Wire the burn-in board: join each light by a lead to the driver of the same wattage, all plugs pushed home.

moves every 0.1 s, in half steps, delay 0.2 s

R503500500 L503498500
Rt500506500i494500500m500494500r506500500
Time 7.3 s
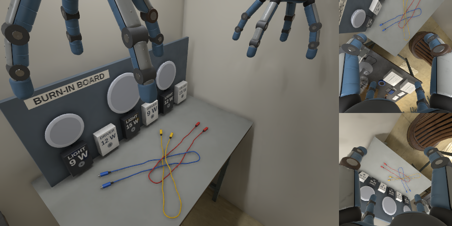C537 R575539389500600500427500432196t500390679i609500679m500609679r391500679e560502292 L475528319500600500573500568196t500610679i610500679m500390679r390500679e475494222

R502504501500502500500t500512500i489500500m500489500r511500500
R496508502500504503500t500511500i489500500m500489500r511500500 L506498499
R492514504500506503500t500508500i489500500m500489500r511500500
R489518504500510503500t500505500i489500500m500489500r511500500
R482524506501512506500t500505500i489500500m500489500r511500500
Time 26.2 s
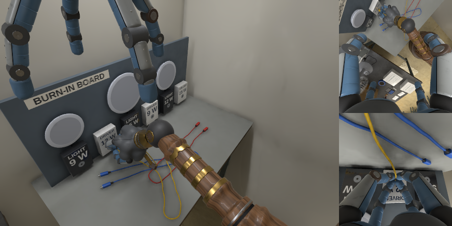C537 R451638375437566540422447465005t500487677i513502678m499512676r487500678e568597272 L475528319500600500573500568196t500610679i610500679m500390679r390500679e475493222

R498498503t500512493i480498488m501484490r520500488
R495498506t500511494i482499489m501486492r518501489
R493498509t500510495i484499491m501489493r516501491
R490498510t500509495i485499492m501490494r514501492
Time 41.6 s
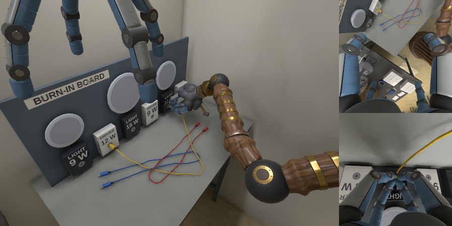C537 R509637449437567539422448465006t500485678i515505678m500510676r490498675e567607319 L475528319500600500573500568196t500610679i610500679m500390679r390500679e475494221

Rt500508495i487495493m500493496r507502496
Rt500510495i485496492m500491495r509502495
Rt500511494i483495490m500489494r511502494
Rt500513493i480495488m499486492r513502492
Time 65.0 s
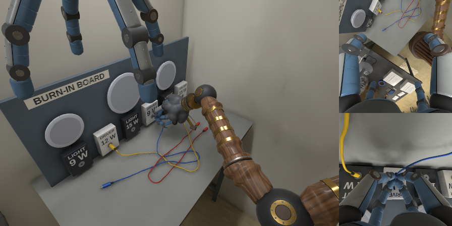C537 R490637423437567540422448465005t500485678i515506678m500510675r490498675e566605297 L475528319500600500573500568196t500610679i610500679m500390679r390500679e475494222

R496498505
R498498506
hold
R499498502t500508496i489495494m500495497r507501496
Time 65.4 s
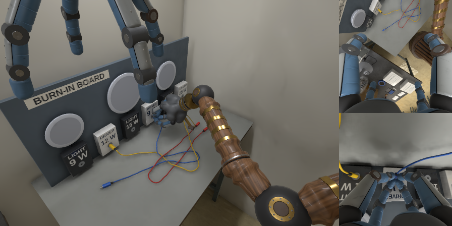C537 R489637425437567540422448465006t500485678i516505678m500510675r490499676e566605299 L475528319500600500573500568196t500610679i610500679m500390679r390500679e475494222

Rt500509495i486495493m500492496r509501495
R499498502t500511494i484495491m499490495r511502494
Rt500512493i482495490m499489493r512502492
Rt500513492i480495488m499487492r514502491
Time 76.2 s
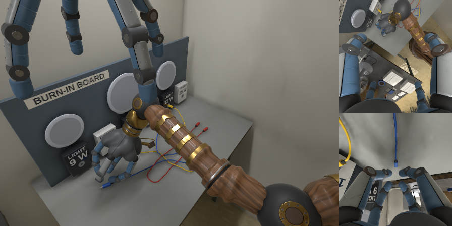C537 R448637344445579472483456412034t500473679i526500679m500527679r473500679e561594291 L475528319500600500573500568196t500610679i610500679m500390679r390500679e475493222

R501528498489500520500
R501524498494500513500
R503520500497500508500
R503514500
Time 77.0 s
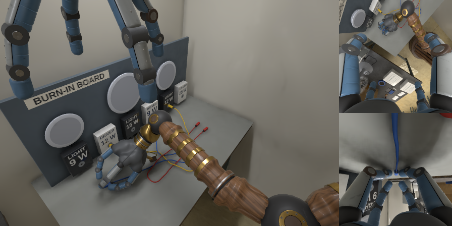C537 R447646344434567466491447416033t500474678i526500679m500527679r473500679e565601291 L475528319500600500573500568196t500610679i610500679m500390679r390500679e475493222

Ri501499500
Rt500498501
R503502500t500501501i498499500m500497500r503500500
R504504501t500507501i492499500m500492500r509500500
R504506501t500511501i489499501m500488500r512500500
R504506501t500502499i497499499m500496498r504500498
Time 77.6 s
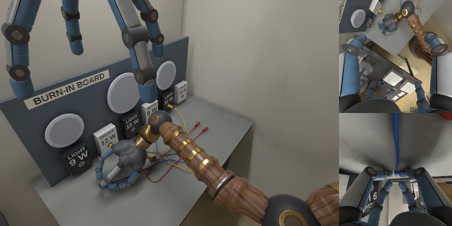C537 R448646344434567466491447416027t500478679i523501679m500524679r476500679e565601291 L475528319500600500573500568196t500610679i610500679m500390679r390500679e475493222

R504504501t500505496i491499494m500490494r510500494
R506504499t500509493i484498489m500485490r515500490
R507504501t500511494i483498490m500484491r516500490
Rt500507496i487496493m500492496r508500495
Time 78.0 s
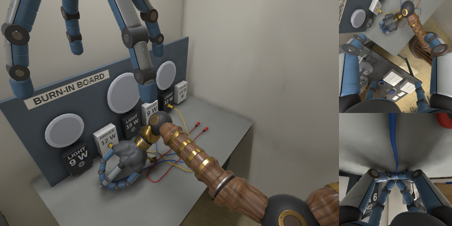C537 R448647344434567466491447416008t500484676i517504676m500512674r489500674e565602291 L475528319500600500573500568196t500610679i610500679m500390679r390500679e475493222

R506500502t500502499i494495497m499500500r500502500
Rt500501500i496495499m499503502r498502502
R504500501i495495498m499501501r500502501
Rt500503499i492495496m499498499r503501499
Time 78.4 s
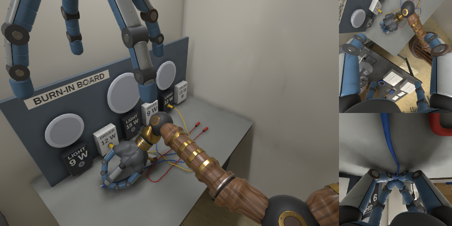C537 R448648345434566466491447416007t500485676i517505676m501511674r489499674e566602291 L475528319500600500573500568196t500610679i610500679m500390679r390500679e475493222

Rt500505498i490495495m500495497r506500497
Rt500506496i488495493m500493495r507500495
Rt500507496i486495492m500491495r508501495
Rt500508495i485495491m499490494r510501494
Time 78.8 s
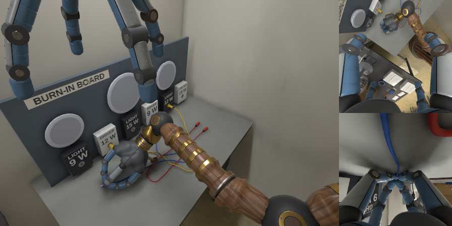C537 R449648345434566466491447416006t500486676i516505676m501511674r490499674e566603291 L475528319500600500573500568196t500610679i610500679m500390679r390500679e475493222

Rr509501494
Rt500509495i484495491r510501494
Rm499491495
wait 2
R503494500t500509495i483494491m499490494r511501494e493490502
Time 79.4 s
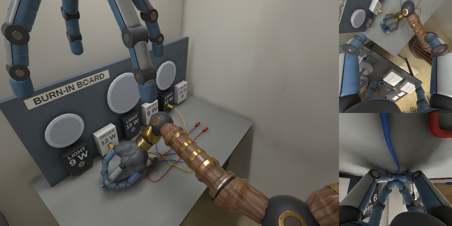C537 R449648345434567466491447416004t500486676i516506676m501510673r491499673e566603291 L475528319500600500573500568196t500610679i610500679m500390679r390500679e475493222

R501486498i483494490r511501493
R498472499t500508496i486494492m499492496r508502495
R497460500t500504498i492494496m499498500r502502499
R496454502500506500500t500502499i494495497m499500500r500502500
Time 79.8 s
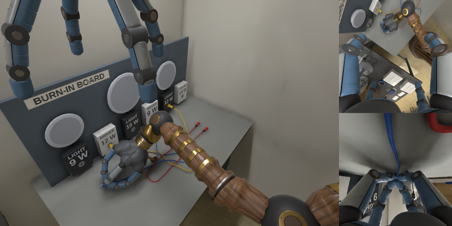C537 R448645345434567466491447416004t500486676i515505676m501509673r491498674e565601291 L475528319500600500573500568196t500610679i610500679m500390679r390500679e475494222

R496456502500512500500i494495497
R493464499500520500500e498484473
R491472498500526500500t500504498e503486461
R490478497500532500500t500505497i492495496m500497499r503501498e508492455
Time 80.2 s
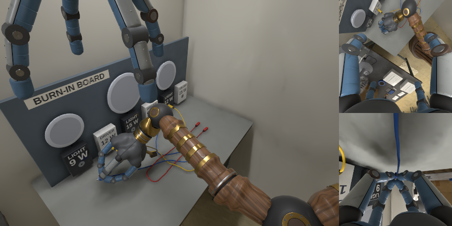C537 R447637345431567472483447417008t500484677i516505677m500511674r489499675e564598287 L475528319500600500573500568196t500610679i610500679m500390679r390500679e475493222

R490480497500536500500t500507497i490495495m500495498r506501497e510492452
R488480496502538501500t500508496i488496493m500493496r508501496
R488482498503540500500t500509495i486496492m500491495r509501495
R488486498501540498500t500510494i484495491m499490494r511502494
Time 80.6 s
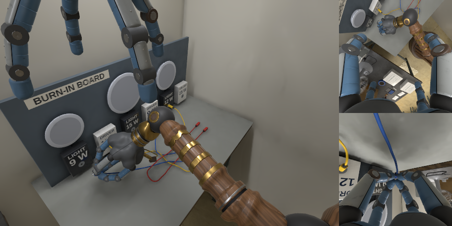C537 R443632345426567490462447424006t500485677i516505677m501510674r490498674e566596276 L475528319500600500573500568196t500610679i610500679m500390679r390500679e475493222

R487486497500538500500t500512493i482495489m499488492r512502492e507484462
R487488497502538501500e506480464
R488488496503540500500i482495489r512502492
R488488496501540498500
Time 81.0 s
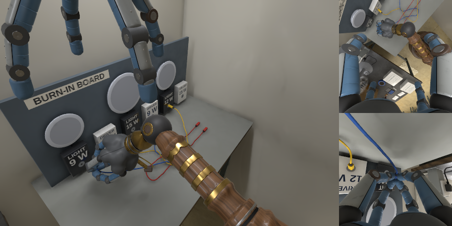C537 R440630346427567511442447438004t500485677i516505676m501509674r492498674e568593267 L475528319500600500573500568196t500610679i610500679m500390679r390500679e475493222

R487488497500538500500
R488488498502534501500
R491490498503530500500e493476492
R494492498502522501500e492478497
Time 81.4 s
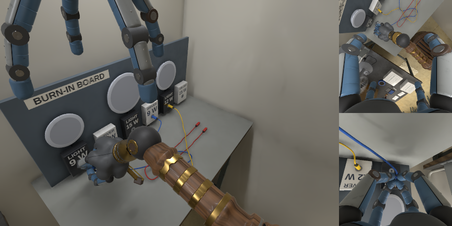C537 R437628346433567531427447457004t500485677i515505676m501509673r492498674e569589262 L475528319500600500573500568196t500610679i610500679m500390679r390500679e475493222

R497492498502514501500
Rt500509495i485495492m499492495r509502495
R503496500500502500500t500505498i491495496m499498499r502502499
Rt500503498i493495497m499500500r500502500
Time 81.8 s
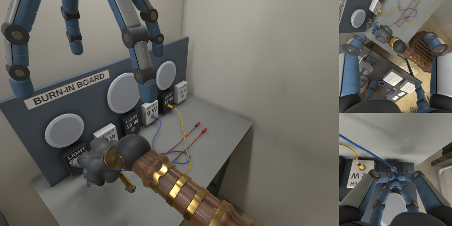C537 R436627346437567539423447465004t500485677i516505676m501509674r492498674e568586261 L475528319500600500573500568196t500610679i610500679m500390679r390500679e475493222

R503498500t500504498
hold
hold
R500504503
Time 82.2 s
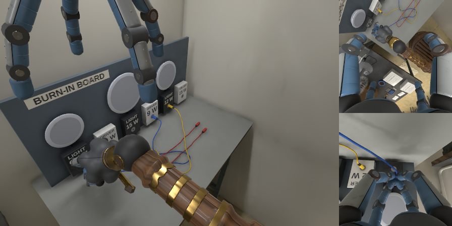C537 R436627346437567539423447465007t500484678i516504677m501511675r490499675e568585261 L475528319500600500573500568196t500610679i610500679m500390679r390500679e475493222

R497510508
R491518511
R487526513
R485530516
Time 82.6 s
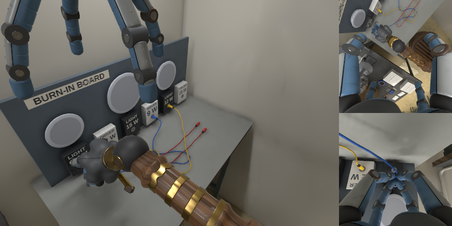C537 R435629348437567539422447465008t500484678i516504677m501511675r490499675e567586263 L475528319500600500573500568196t500610679i610500679m500390679r390500679e475493222

R485528516
R487520513
R491512511
R492504507
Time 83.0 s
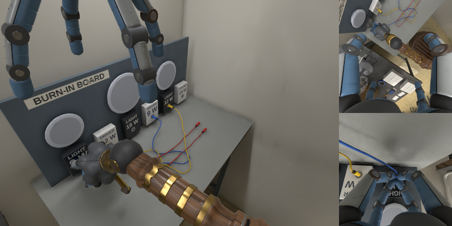C537 R431636351437567540422448465008t500484678i516504677m501511675r490499675e565588269 L475528319500600500573500568196t500610679i610500679m500390679r390500679e475493222

R495498506
R496496505
R496498505
R499498504
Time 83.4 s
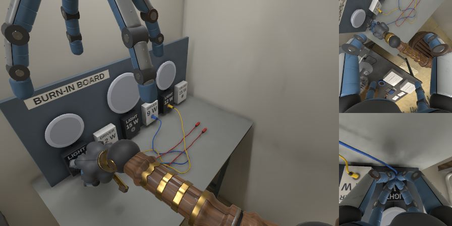C537 R429637353437567539422447465008t500484678i516504677m501511675r490499675e564588272 L475528319500600500573500568196t500610679i610500679m500390679r390500679e475493222

R500496503
Rt500506496i490496495m499496498r505501497
Rt500508496i488496494m499494497r507501496
Rt500509495i486496492m499492495r509501495
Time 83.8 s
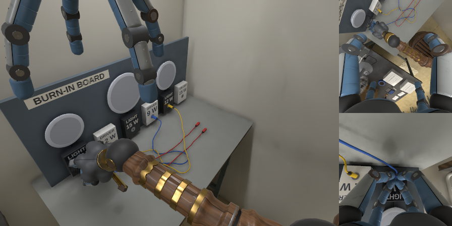C537 R428637353437567539423447465007t500484678i516504677m501511675r490499675e564588273 L475528319500600500573500568196t500610679i610500679m500390679r390500679e475493222

Rt500511494i484496491m499490494r510502494
Rt500513493i481496489m499487492r513502492
R500498503r512502492
R499498504
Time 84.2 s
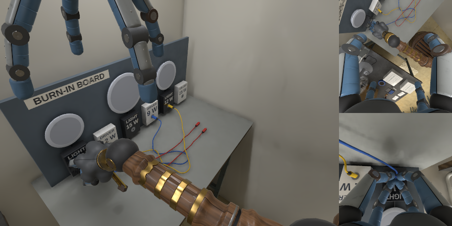C537 R428637353437567539423447465005t500485677i515504677m501509674r492498674e564588273 L475528319500600500573500568196t500610679i610500679m500390679r390500679e475493222

hold
R498496506
hold
R498498506
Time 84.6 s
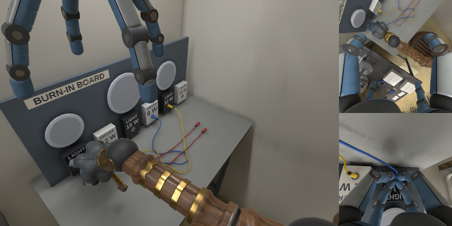C537 R428637353437567539422447465004t500485677i515505677m501509674r492498674e563588273 L475528319500600500573500568196t500610679i610500679m500390679r390500679e475493222

R498498506
Rt500509495i486496492m499491495r509502495
Rt500503498i495499497m500497498r503501498
Rt500499500i501500500m500501500r499500500
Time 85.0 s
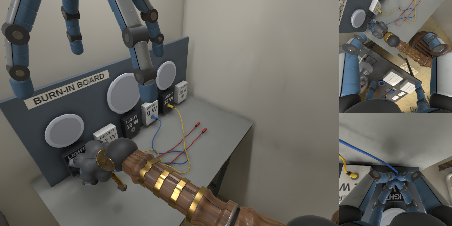C537 R428637353437567539422448465005t500485677i515505677m501509674r492498674e563587274 L475528319500600500573500568196t500610679i610500679m500390679r390500679e475493222

Rt500499500i501500500m500501500r499500500
Rt500499500i501500500m500502500r498500500
R503496500500500500500t500498500i502500500m500502500r498500500
Rt500496500i504500500m500503500r497500500
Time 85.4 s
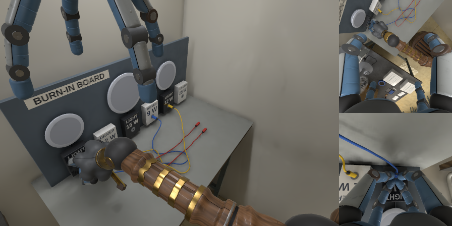C537 R427637354437567539423447465009t500483678i518505678m501511674r489498675e563587275 L475528319500600500573500568196t500610679i610500679m500390679r390500679e475493222

Rr497500500
Rt500497500i502499500m500503501r496500501
Rt500498500i502497500m499506502r493501502
Rt500498501i502496501m499507503r492502503
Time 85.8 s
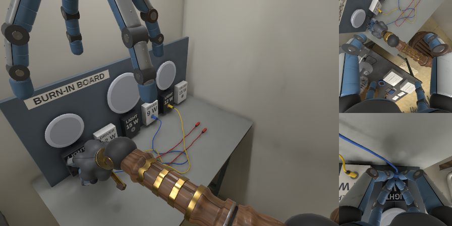C537 R427637354437567539422447465016t500479678i521505677m501514674r486498675e563587275 L475528319500600500573500568196t500610679i610500679m500390679r390500679e475493222

Rm499507503r493502503
R504496501r493502503
R506496499r493502503e495492503
R506496499r493502503
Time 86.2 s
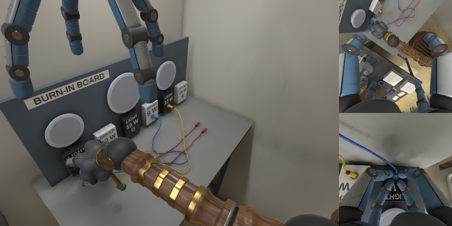C537 R427637354437567539422447465025t500477679i523501678m500522678r481498676e563587274 L475528319500600500573500568196t500610679i610500679m500390679r390500679e475493222

R507496498
R511498496r494502503
R512504492
R512510489r498501501
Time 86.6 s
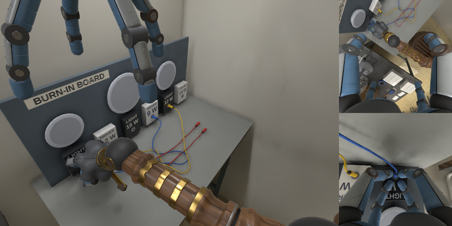C537 R429636353437567539422447465026t500477679i523501678m500522678r476500679e563587272 L475528319500600500573500568196t500610679i610500679m500390679r390500679e475493222

R512510489r502499500
R509506492m500501501r502499499
R507502495i501499501
hold
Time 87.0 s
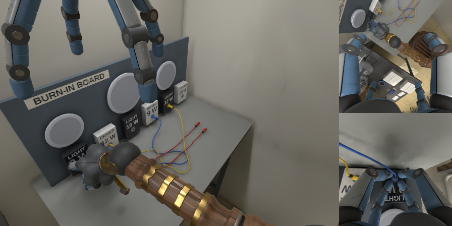C537 R430639351437567539422447465026t500477679i523501678m500523678r475500680e565589270 L475528319500600500573500568196t500610679i610500679m500390679r390500679e475493222

hold
Rt500503500i497500500m500497500r503500500
Rt500505500i494500500m500495500r507500500
Rt500505500m500495500r505500500
Rt500505500i494500500m500495500r506500500
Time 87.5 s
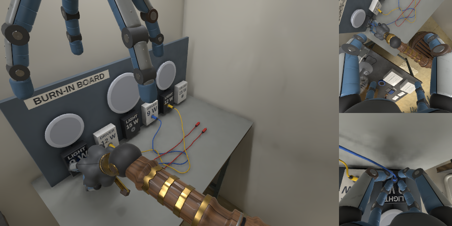C537 R430639351437567539422447465022t500479679i522500679m500521679r479500679e565589270 L475528319500600500573500568196t500610679i610500679m500390679r390500679e475493222

Rt500505500i494500500m500495500r505500500
Rt500503499i495500498m500496498r504500498
Rt500507496i489500494m500489494r511500494
Rt500511494i485500491m500486492r515500491
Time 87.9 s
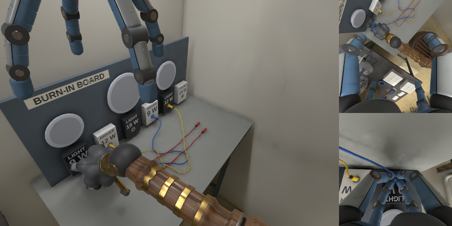C537 R430639351437567539422447465012t500484679i515500680m500516679r484500679e565589270 L475528319500600500573500568196t500610679i610500679m500390679r390500679e475493222

Rt500509496r514500493
Rt500510495i484499491m500487493r516500491
Rt500511494i483499490m500485492r517500490
R500498500r518500490
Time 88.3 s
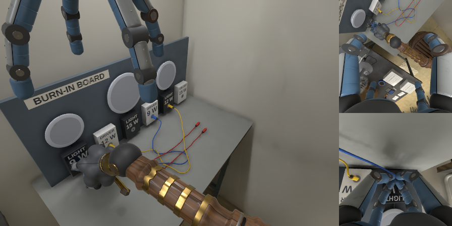C537 R430639351437567539422447465006t500487678i514501678m500512677r486500678e565589270 L475528319500600500573500568196t500610679i610500679m500390679r390500679e475493222

R498496503m500486492r517500491
R495496506t500510495i485499492m500488493r515500492
R494496508t500509495i486499492m500489494r513501492
R490498510t500508495i487499493m500491495r512501493
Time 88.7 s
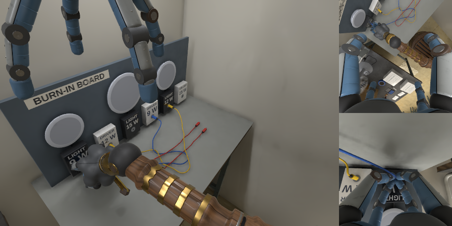C537 R430638351437567539422447465005t500487678i514501678m500511677r487499678e565589271 L475528319500600500573500568196t500610679i610500679m500390679r390500679e475493222

R487498513t500507496i488499494m500493496r510502494
R487498513i489499495r509502496
R487498513i488499494r509502495
R491498511
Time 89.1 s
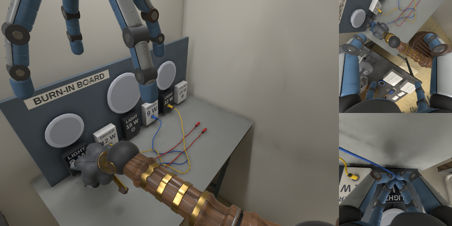C537 R429638352437567539422448465005t500485679i514501679m501510676r488498677e564588273 L475528319500600500573500568196t500610679i610500679m500390679r390500679e475494222

hold
hold
R498498506i488499494r508503496
R503498502t500506497i492499495m499498499r505503497
R504498501t500497499i502499498m499507501r495503500
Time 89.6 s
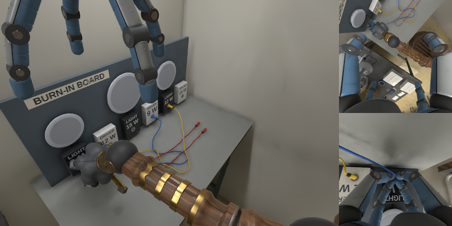C537 R428638352437568539422448465005t500485679i514501679m501509676r488497677e564588273 L475528319500600500573500568196t500610679i610500679m500390679r390500679e475494222

Rt500498500i503499500m499507503r495502502
R504494501t500491500i509499500m499513503r489502502
R507490498t500487501i513498501m500513502r487500502
R509486495t500490500r490500500
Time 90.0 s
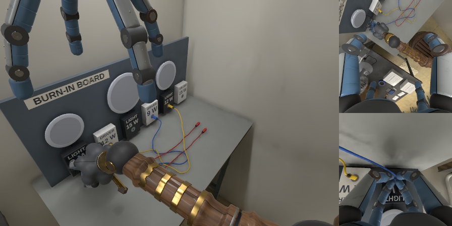C537 R428638352437567539422448465013t500483678i517501678m500516678r484500678e564588272 L475528319500600500573500568196t500610679i610500679m500390679r390500679e475493222

R511480493t500496500i506500500r495500500e498488493
R513472493t500501500i501500500e498482486
R519462492e501488483
R535462495e509496476
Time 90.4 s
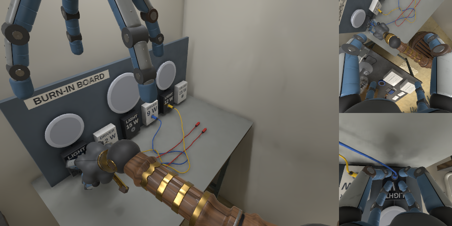C537 R430635351437567539423447465035t500472679i528500679m500527679r474500679e565586269 L475528319500600500573500568196t500610679i610500679m500390679r390500679e475493222

R544462499i499500500e512498472
R543470504e510498477
R532480505
R517490504
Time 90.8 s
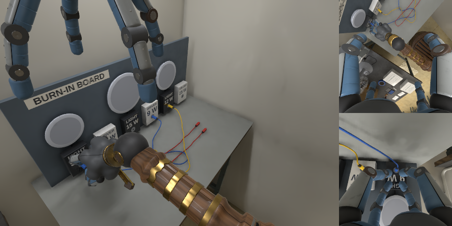C537 R437627350437567539423447465034t500473679i527500679m500527679r474500679e568586262 L475528319500600500573500568196t500610679i610500679m500390679r390500679e475493222

hold
hold
hold
R512496504500504500500
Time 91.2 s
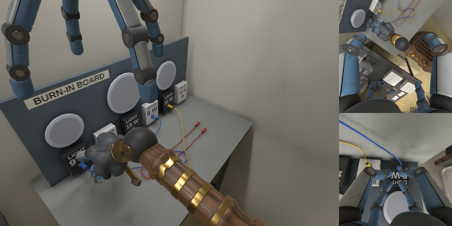C537 R440626351437567539423447465034t500473679i527500679m500527679r474500679e568586261 L475528319500600500573500568196t500610679i610500679m500390679r390500679e475493222

R523496513498510499500
R536496526497516498500
R548496536498524496500e500494497
R562496544498530496500e498492496
